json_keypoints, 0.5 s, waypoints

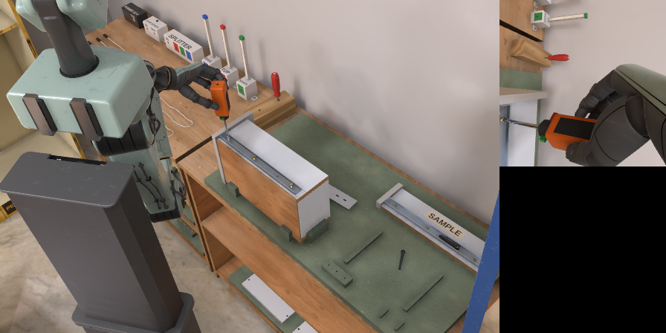R 569 22 1165, 5 -71 -70, 100 8 -1, 35, tips 18 26 149, 28 80 149, 5 82 149, -16 82 145. Base. Camera -665 -580 2252, 64 28 -71, 27 -95 -13
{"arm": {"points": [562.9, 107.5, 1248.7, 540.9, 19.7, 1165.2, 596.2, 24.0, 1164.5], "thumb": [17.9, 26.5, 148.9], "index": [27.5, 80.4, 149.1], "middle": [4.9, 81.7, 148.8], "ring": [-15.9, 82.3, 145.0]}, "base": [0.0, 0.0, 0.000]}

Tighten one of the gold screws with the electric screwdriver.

{"arm": {"points": [564.5, 106.7, 1245.3, 547.9, 19.6, 1161.9, 588.6, 22.5, 1160.8], "thumb": [22.5, 66.5, 135.0], "index": [26.0, 62.2, 143.9], "middle": [5.5, 72.3, 146.5], "ring": [-15.3, 78.7, 143.9]}}
